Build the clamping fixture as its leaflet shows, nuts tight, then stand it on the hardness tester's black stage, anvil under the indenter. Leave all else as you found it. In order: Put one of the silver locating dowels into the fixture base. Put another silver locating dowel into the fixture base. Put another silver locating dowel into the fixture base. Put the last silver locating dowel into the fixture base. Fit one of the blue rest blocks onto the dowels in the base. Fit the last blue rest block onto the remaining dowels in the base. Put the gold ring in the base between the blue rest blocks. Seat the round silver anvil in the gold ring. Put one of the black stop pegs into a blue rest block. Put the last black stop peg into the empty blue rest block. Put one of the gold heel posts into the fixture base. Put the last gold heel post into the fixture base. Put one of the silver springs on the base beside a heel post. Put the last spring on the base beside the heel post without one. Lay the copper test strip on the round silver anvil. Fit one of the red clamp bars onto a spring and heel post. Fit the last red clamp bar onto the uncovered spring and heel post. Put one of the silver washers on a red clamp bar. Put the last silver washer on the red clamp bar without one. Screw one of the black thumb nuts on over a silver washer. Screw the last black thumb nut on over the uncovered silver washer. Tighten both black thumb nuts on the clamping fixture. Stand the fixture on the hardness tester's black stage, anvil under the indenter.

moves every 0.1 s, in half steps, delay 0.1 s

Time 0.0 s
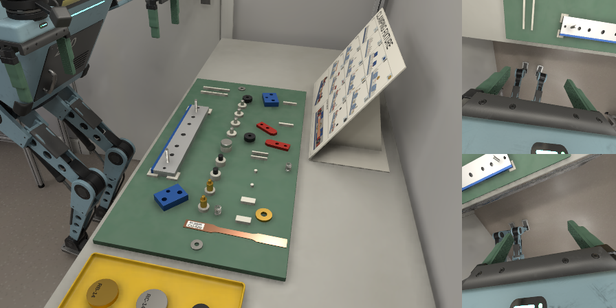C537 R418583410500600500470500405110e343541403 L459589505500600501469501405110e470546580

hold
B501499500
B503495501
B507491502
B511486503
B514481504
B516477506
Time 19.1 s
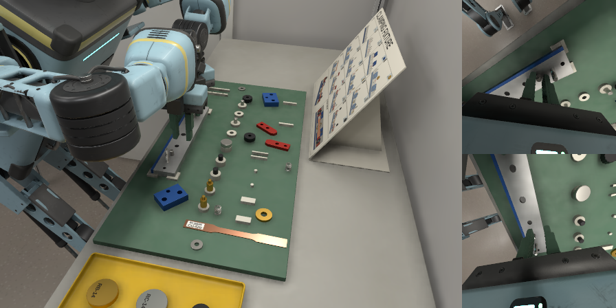C537 R476625431500600499598500480021e460565356 L479634468500600500584500555019e497553539

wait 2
L500496500
L500492500
L500484500
L500478500
L500468500
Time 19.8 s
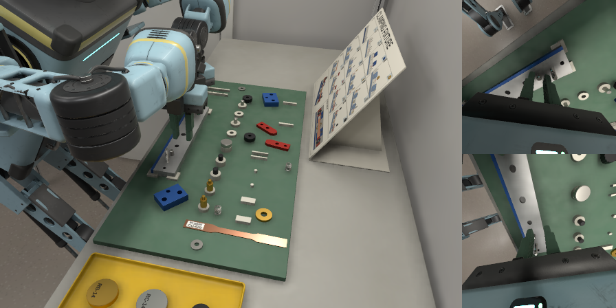C537 R477625431500600499598499480021e460565356 L479632468500600500584500555019e496551540

R501500502 L501460502500502500500
R508500508 L504458516500510500500
R516502519 L506460537500522500500e482484545
R532504536 L512470563500536500500e476496572
R546504552 L517482583500550500500e471514598
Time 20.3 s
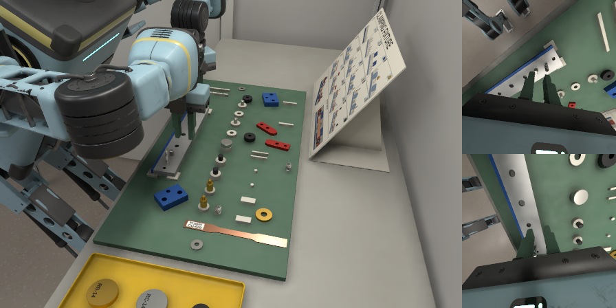C537 R479626433500600499598500480021e463566360 L480621474500600499590500544019e492547550

R560506568 L519492596500558500500e463526606
R570506577 L520498601502560499503
R573506580 L520502595502556499500
R571506580 L517506581500548500500
R563506571e520506584 L511518557500536500500
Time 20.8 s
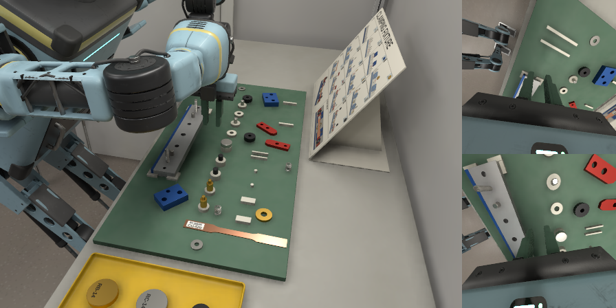C537 R497627453500600499598500480021e473569383 L485620499500600499600500493022e480557578

R553506558e513504572 L507530535502522501500
R537502539e507504550 L504532516502510501500
R523502523e503502528 L501524502
R512500509 L500512500
R505500504 L500504500
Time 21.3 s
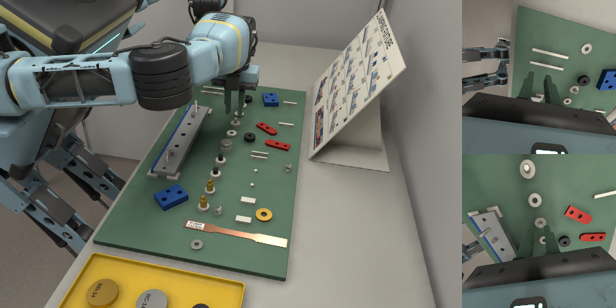C537 R508628465500600499598500480021e475569396 L486627506499600500598501479022e478562582

hold
hold
hold
R500512500
R502524501
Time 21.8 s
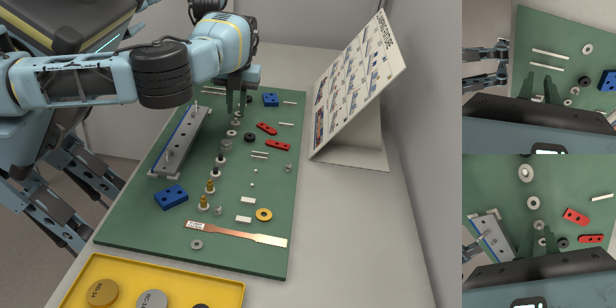C537 R508629465500600500598500480021e475570396 L487627506499600499598500479022e478562582

R502528501498500499500
R500524500
R500516500
hold
R500500500
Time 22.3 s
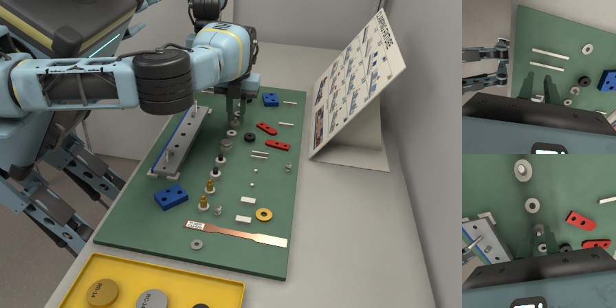C537 R508634465500600499598499480021e475573397 L487627506499600499598500479022e478562582

R500498500500500500478
R500498500
hold
hold
hold
R500496500
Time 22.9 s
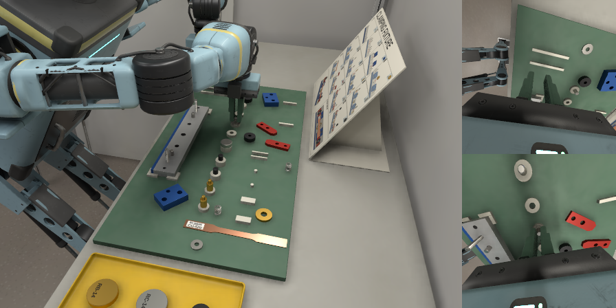C537 R508634465500600499598499480008e475573397 L487627506499600499598500479022e478562582

R500492500
R500484500
R500480500
R497480497
R492482492 L501500498
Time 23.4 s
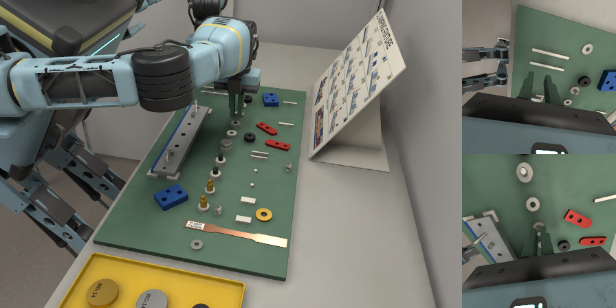C537 R508630465500600499598499480008e475571396 L487627506499600499598500479022e478562582

R478486482 L508500494e504488493
R463490469 L520502489e510488486
R448494455 L535504478
R437496443 L552506469
R430498437e479488424 L569506459
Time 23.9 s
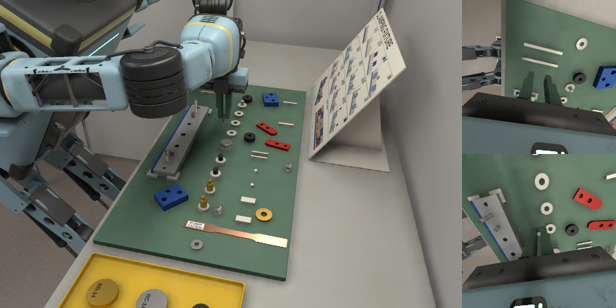C537 R497627455501600499598499480008e472568383 L494628501499600500598501479022e482560577

R427500434e474486420 L577508453
R425500434 L572508457
R428500439 L560506464
R436500447 L542504476
R450500457 L524502488
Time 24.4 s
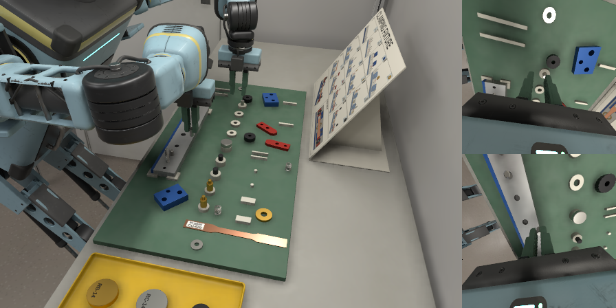C537 R477627438501600499598499480008e464566363 L511630491499600500598501479022e491561564

R467500470 L512500495
R480500482
hold
R497500497 L500500500
hold
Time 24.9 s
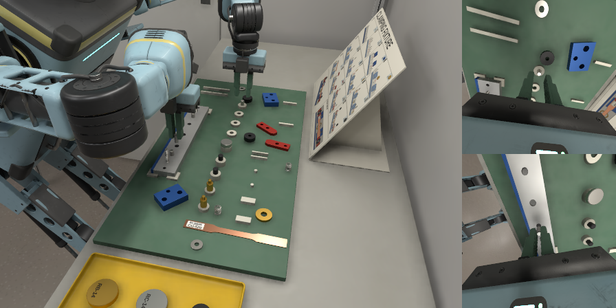C537 R472627434501600498598499480008e462566358 L513630490499600500598500479022e491561563

hold
hold
R499508502 L500512500
R499516502 L500524500
R500516500501500502500 L500528500
R500514500 L501526498500502500500
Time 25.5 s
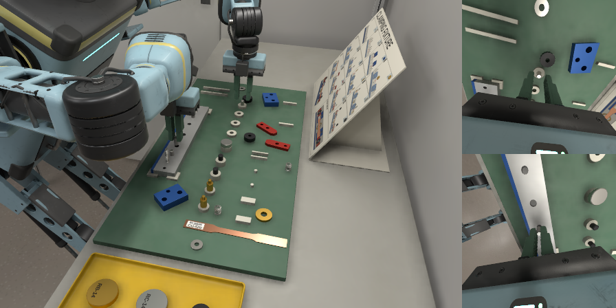C537 R472630434500600499598500480008e462568358 L513634490499600500598501479022e492563563

R500516500e501504502 L501516498
R500520500e503502503 Le501494498
Re501502502 L499500502
R498504499
hold
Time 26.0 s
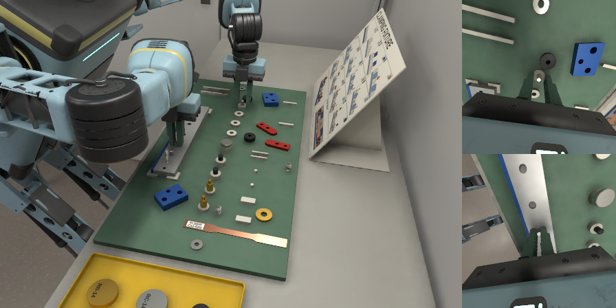C537 R472632434500600499598500480008e462569359 L513636490499600500598501478022e492563562

L500498500500500500479
hold
hold
hold
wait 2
R498504499500500500510
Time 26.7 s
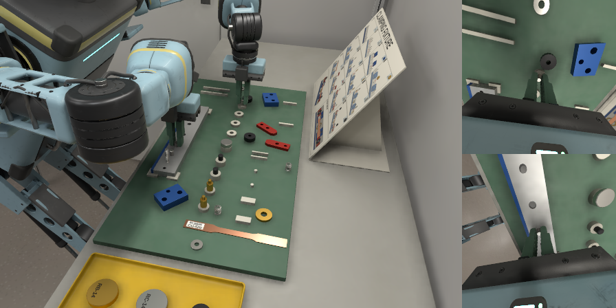C537 R472632434500600499598500480008e462569359 L513636490499600500598501478009e492563562

hold
R500502500
hold
R500498500 L500498500
R500494500 L501494498
R500488500 L501488498
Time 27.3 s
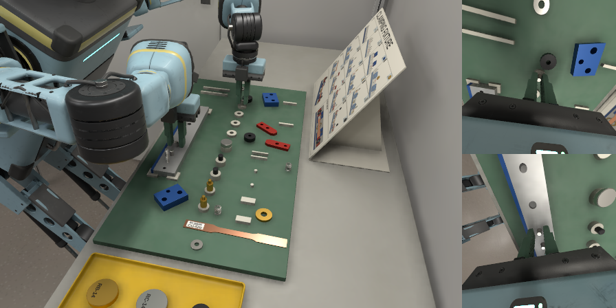C537 R472633434500600499598500480018e462569359 L513635490499600500598501478009e492563562

R500482500 L500482500
R500474500 L498480499
R501466498500498500500 L495480496
R501464490500484500503 L487484488
R502470476500460500500 L473488476
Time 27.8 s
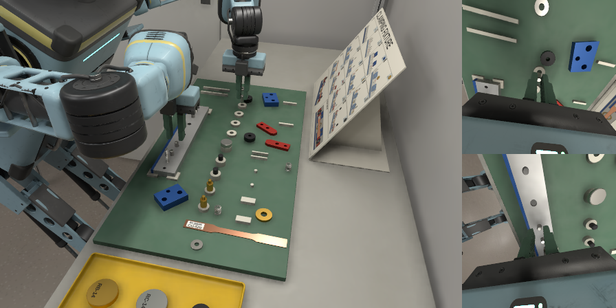C537 R472626434500600499598500482018e461565357 L512630489499600500598501478009e491561562

R503478459500438500505 L457492461
R502486449499420502500 L440494448
R501492444499410502506e465508455 L431496440e516482448
R503496445500408500500e463508455 L428498437e516480440
R503500443500406500505e460512456 L426500436e516482434
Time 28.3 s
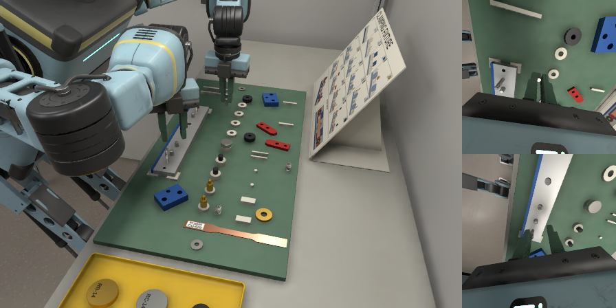C537 R472621421500600499588501548032e452567346 L497628476500600500598500478009e495557550

R503502443500406500500e460516458 L426500436
R503500445500408500505e459516462 L433500442
R503500445500408500500e458512464 L442500453
R503500445498406499505 L458500466
R501500444498406499500 L475500479
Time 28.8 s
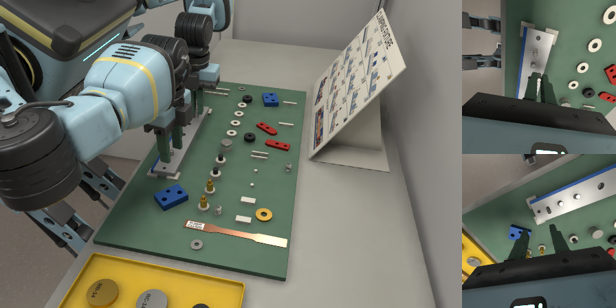C537 R473621406500600499518501598047e440571335 L479628462500600500598500478009e498554533

R502502447500410500504 L489500489
R504504447500414500500 L495500495500498500500
R501516457500428500500e463508477
R501536473500452500500e475512485
R501540488500476500500
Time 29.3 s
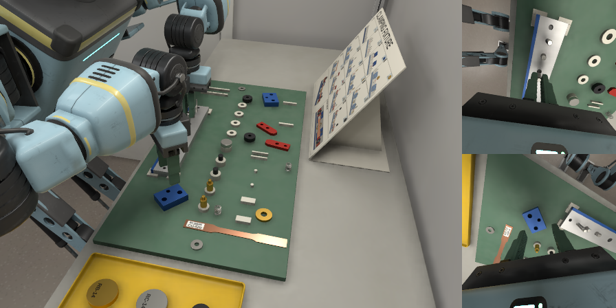C537 R474624393500600500446501584051e430575329 L477628459500600500598500479009e498554531

R500532494
R501520498500498500500
R500510500
hold
hold
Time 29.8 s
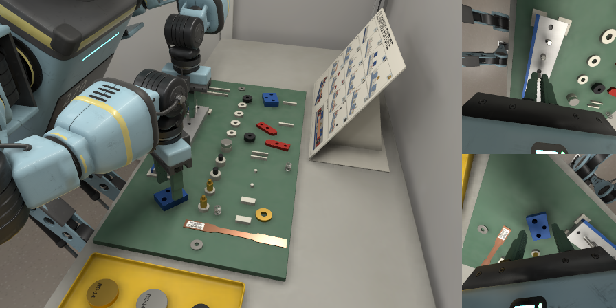C537 R474630391500600500440500580051e430577328 L477629459500600500598500479009e498553531

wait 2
R500506500 L499508502
R501512502 L499516502500502500500
R501522502 L501516502
R500530500502500499500 L502516501
R500526500 L500516500
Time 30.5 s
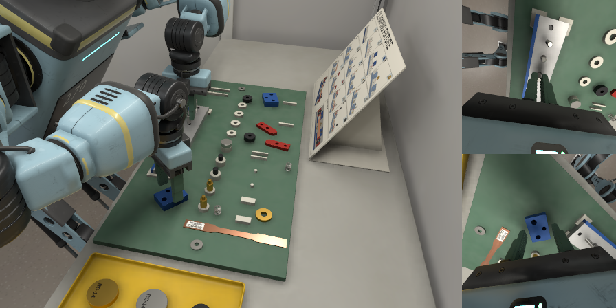C537 R474634392500600500440500580051e430579328 L477631460500600500598500478009e498556531

R500516500500500500500 L500518500
R500508500 L500512500
hold
hold
R500500500500500500460
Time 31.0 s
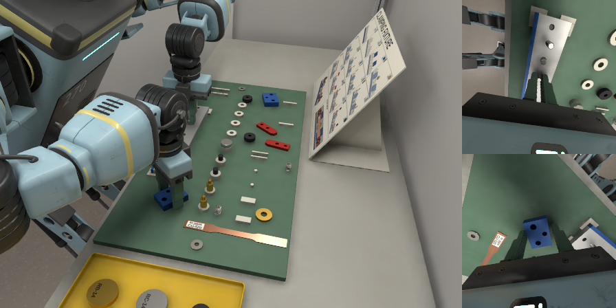C537 R474637392500600500440500580051e430580328 L477634460500600500598500478009e499557531

R500500500500500500460
R500500500500500500460
R500500500500500500490
R500500500500500500490
R500500500500500500490
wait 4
L500502500500500500510
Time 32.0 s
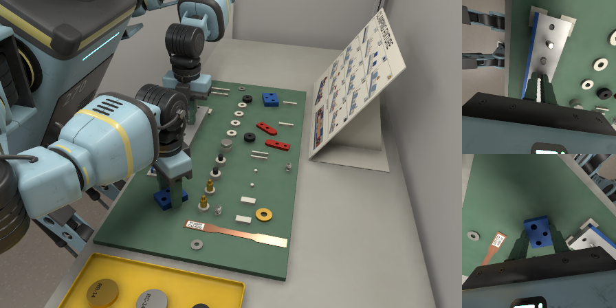C537 R474637392501600500440500580042e430580328 L477634460500600500598500478009e499557531

hold
L500502500
hold
R500496500 L500498500
R500488500 L500494500
R500474500 L500488500
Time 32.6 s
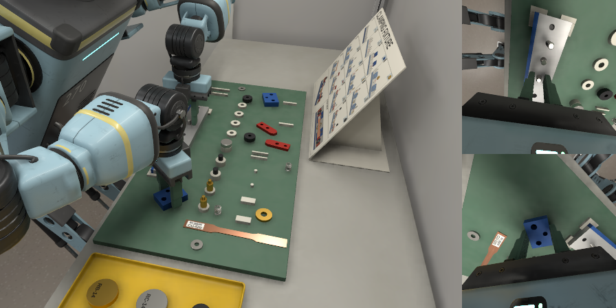C537 R474636392501600500440500580042e429580328 L477634460500600500598500478019e499557531

R500460500 L500482500
R500450506500510500500 L502478501500496500500
R500442516500528500500 L505480504500492500500
R498448529499552502500e523468513 L512486509500480500503
R499462541499576502500e534470520 L522490517500460500500
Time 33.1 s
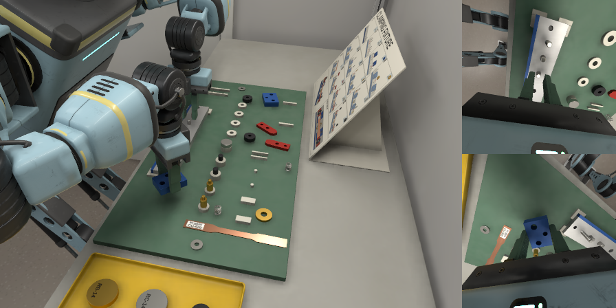C537 R474624394501600500453500588042e432574330 L478629460500600500599500483019e498554533

R499478548499588502500e541478526 L534494526500442500503e492488531
R499488549500592500500e540480528 L543496533500426500500
R498494551500594500500 L549496534500416500503
R496500551500594500500 L550498537500414500500
R499500549500594500500 L552498537500412500504
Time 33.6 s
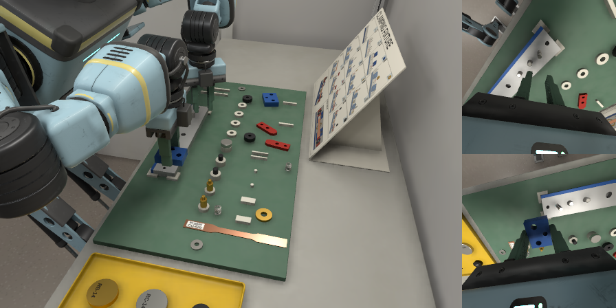C537 R473620407500600499534500594042e443569338 L489628468500600500589500546027e496552543

R499498549500594500500e536482535 L550500537500412500500e489492534
R496498551500594500500e536478537 L550500537500412500503e488490530
R496500551500594500500e535480539 L550500537500412500500e490496530
R497500549500592500500e533482540 L550500537500412500504e490498528
R497500547500590500500e531482540 L552500537500412500500e489496524
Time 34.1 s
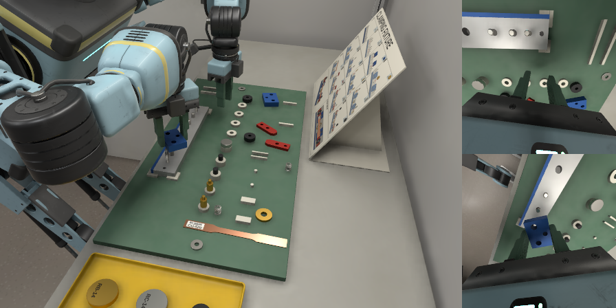C537 R473619421500600499594500533042e453564348 L502628478500600500525500597038e493551552

R499508541500578500500e526488534 L550500537500412500503
R500524529500556500500 L550500537500412500500
R500532516500532500500 L553500535500412500503
R498528506 L551500535500412500500
R498518501 L550498537500412500504e495510519
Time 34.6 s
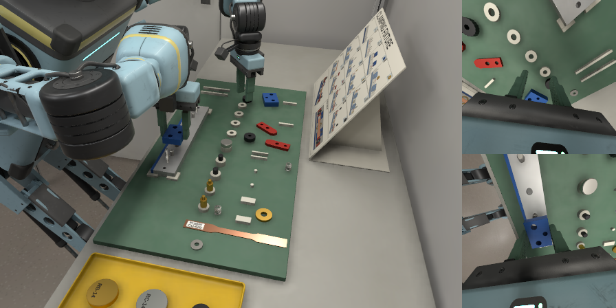C537 R472625429500600498598500480042e458565354 L517628488499600500444500583044e491551558

R500508500 L550500537500412500500e497516518
R500502500500502500500 L550500537500414500503
L549500534500418500500
L542502530500428500500
L531506523500444500500
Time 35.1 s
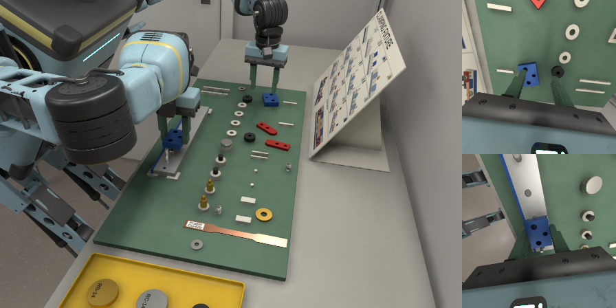C537 R472626429500600499598500479042e459566354 L530628497499600500401499517051e490554561

L519512514500464500500
L509516507501484498500
L502514501
L500508500500500500500
L500504500
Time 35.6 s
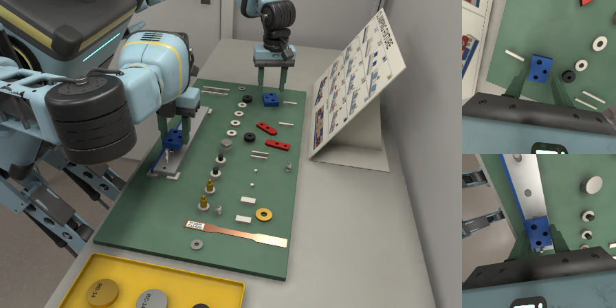C537 R472626429500600499598500480042e459566354 L534631500500600500400500494051e491555561

hold
hold
hold
R502506501 L500506500
R501514502 L500514500502500501500
R499516502 L500524500
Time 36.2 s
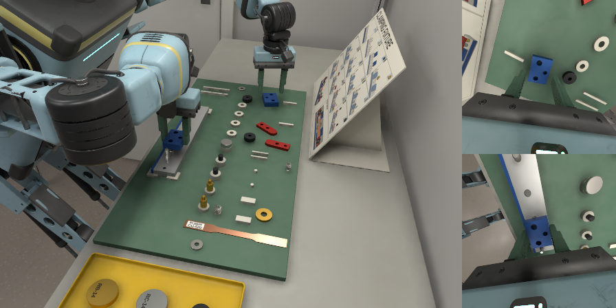C537 R472628429500600499598500480042e459567355 L534633500499600500400499494051e491556560

R500514500 L501530498
R500514500 L500526500
R500516500 L500518500
R500516500
R500514500 L500502500
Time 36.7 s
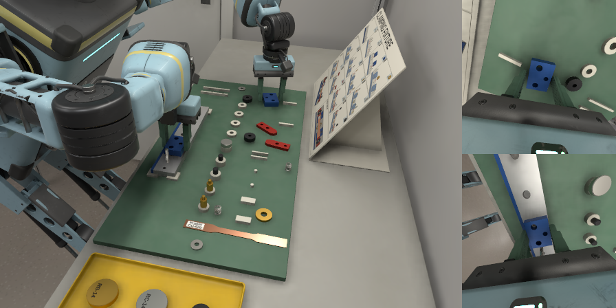C537 R472632429500600499598500480042e460569355 L534638500499600501400499494051e492558559

R500508500
hold
L500500500500500500460
L500500500500500500460
L500500500500500500460
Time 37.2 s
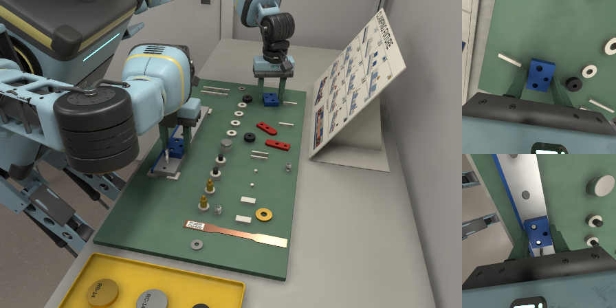C537 R473633429500600499598500479042e460570355 L534638500499600501400499494042e492558559

L500500500500500500490
L500500500500500500490
L500500500500500500490
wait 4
R500502500500500500510
R500502500500500500508
hold
hold
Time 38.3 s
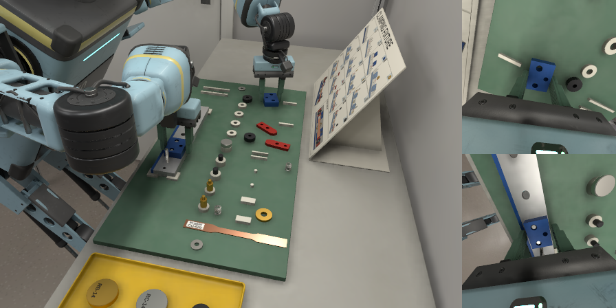C537 R473633429500600499598500479050e460570355 L534638500499600501400499494042e492558560

R500498500 L500496500
R500492500 L500488500
R500484500 L500474500
R500476500e498480499 L500462500
R502474499 L495450496500510500500
R506478493 L486442490502524501500
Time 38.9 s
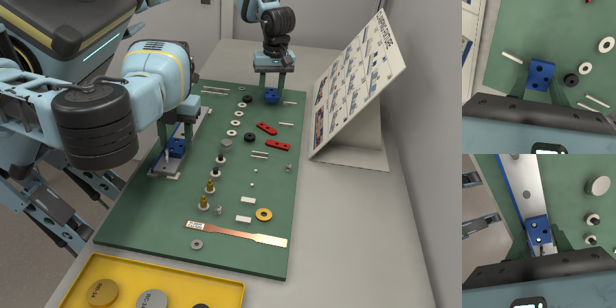C537 R473629429500600499598500480050e459566355 L534632500500600501400500495042e491555560

R515486481 L472446482502546501500
R531492469 L458462472500572500500e492478498
R548494453 L451476466500588500500
R563496438 L450488463499592502500
R571498430500500500497e475506470 L448494463499592502500
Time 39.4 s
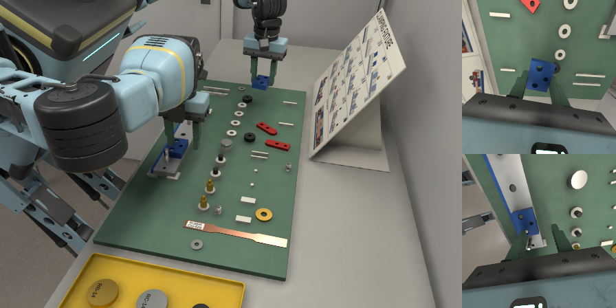C537 R481626421500600499598500480050e454567348 L524621493500600501415499553042e489551560

R576500427501500498497e478502475 L448500463500592500500
R576498426 L449500465500592500500
R576500426 L449500465499592502500
R574502427 L447500465499592502500e507498483
R576500427 L448500463500592500500
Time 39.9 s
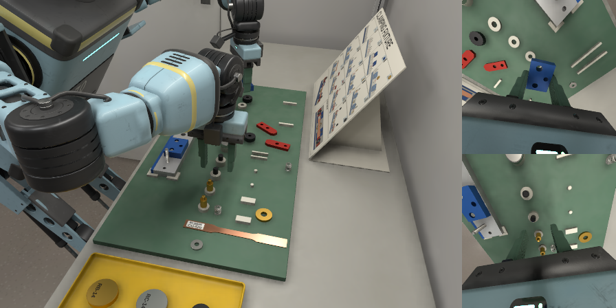C537 R502626401500600500598500480047e450569344 L510621484499600501487499599042e491552556

R573498429 L448498463500592500500
R570500432e508500508 L447500465500592500500
R559508444 L449500465500594500500
R542518462 L450500463499592502500e511502466
R523524477 L448500463499592502500e511500468
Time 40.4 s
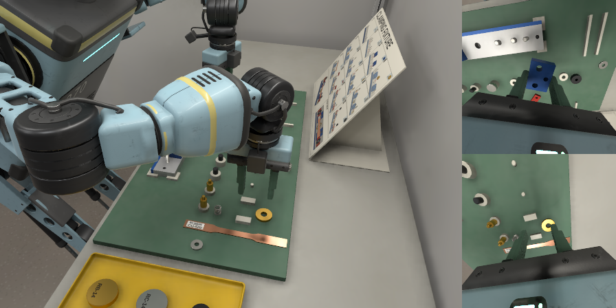C537 R519627383500600500598500480047e453571346 L495621474500600501569499573042e494552548

R508524492 L447500465500592500500e512506464
R502518499 L449500465500592500500e511506459
L451500466500588500500e509502459
R499502502498500499500 L458508472500572500500
R499500502 L472524480499550502500
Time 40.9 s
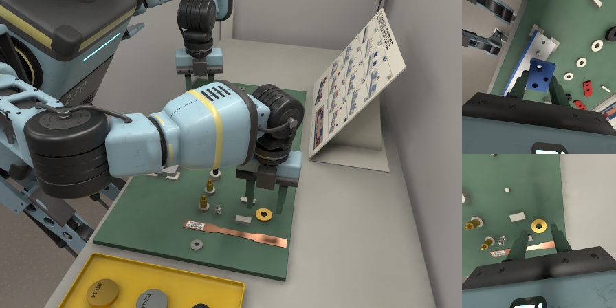C537 R521631381500600500598500480047e453573346 L482621464500600501600500497042e497554538

L484532489499528502500
L495528496500512500500
R500500500 L500518500
L500508500
L500502500
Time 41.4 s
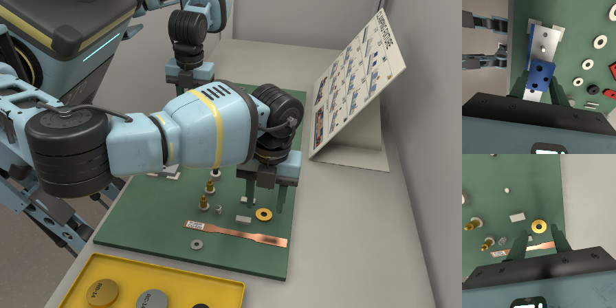C537 R521631381500600499598499480047e453573346 L479628462500600501598500478042e499558535

hold
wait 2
R500512500 L500506500
R502522501 L500514500500498500500
R502528501502500501500 L502516501
R502524501 L502514501
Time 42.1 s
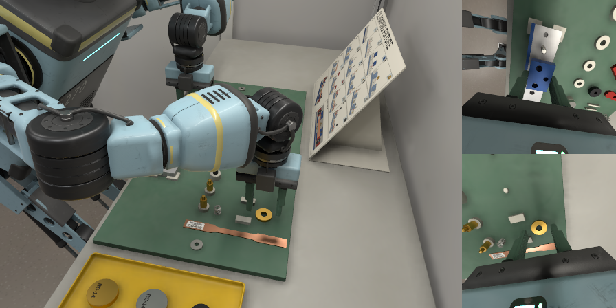C537 R522635382500600499598500480047e454575346 L479630462500600501598500479042e499559535

R500514500 L500514500
L500514500
L500516500
R500500500 L500514500
L500508500
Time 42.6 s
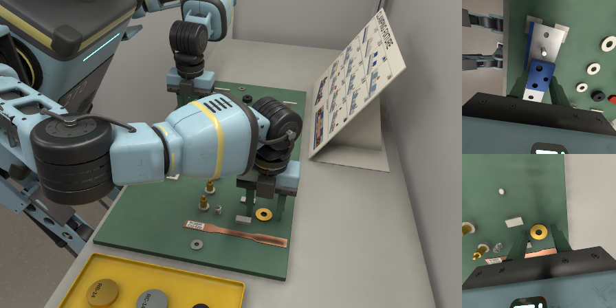C537 R522637382500600500598500480047e454576346 L479634462500600501598501479042e500562534

hold
R500500500500500500460
R500500500500500500460
R500500500500500500460
R500500500500500500467
hold
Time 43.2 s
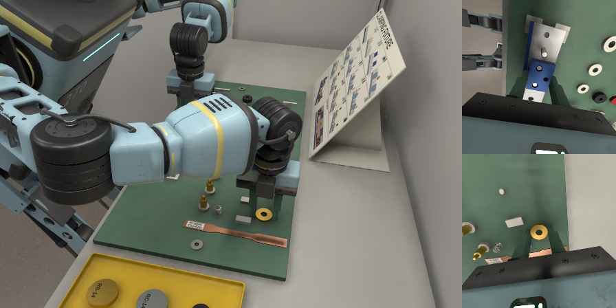C537 R522637382500600500598500480033e454576346 L479634462499600501598501479042e500562534

hold
L500504500500500500510
L500504500500500500508
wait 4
R500496500 L500496500
R500488500 L500492500
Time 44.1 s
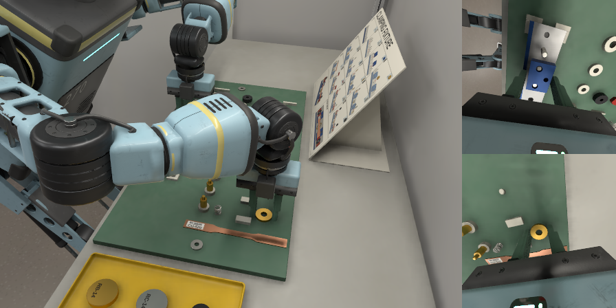C537 R522637382500600500598500480033e454576346 L479634462499600501598501479050e500562534

R500478500 L500484500
R500468500 L500476500
R493464511 L502474501
R480466526 L508476502e495482505
R466474547 L521482508500500500497
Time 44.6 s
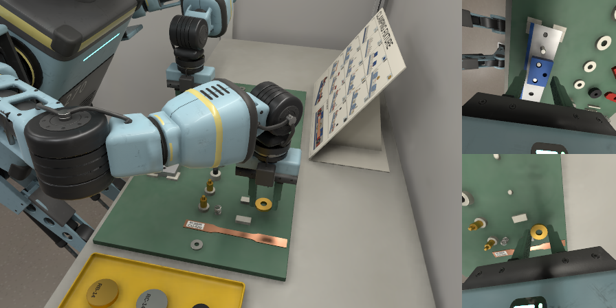C537 R520629384500600500598500480033e453572346 L480629462500600501598501479050e499559535

R450482567e496480499 L539488515
R443488580 L561492521500500500496
R439492585 L577496527
R437498586 L579500528500500500497
R437498586e518490519 L572500526
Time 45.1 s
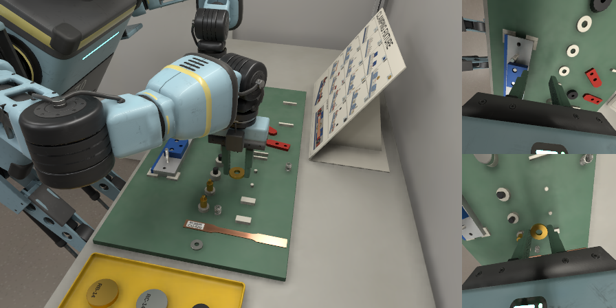C537 R504626405501600499598499480033e454569347 L496627468499600500598501479040e498560544

R437498586e522488527 L553500519
R437500586e524490534 L534498511
R437498586 L519498505
R437500584
R439500585
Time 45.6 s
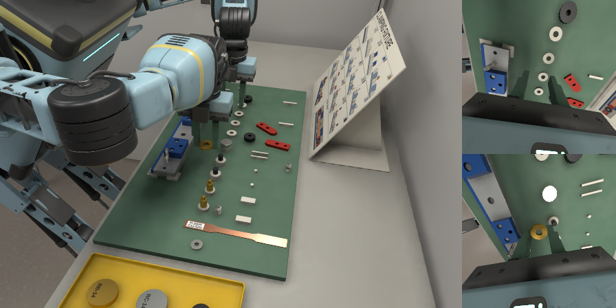C537 R487626429501600499598499480033e461566357 L505627471499600500598501479040e497561547

R440502581
R447502571e527492553
R458506555e521494545 L500500500
R474512534e514498533
R490516514
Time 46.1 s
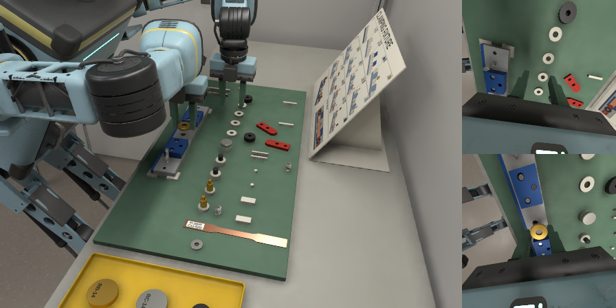C537 R475627446500600499598499480033e467565370 L505627471499600500598501479040e497561547

R499514504
R500510500
hold
R500500500
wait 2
R500508500
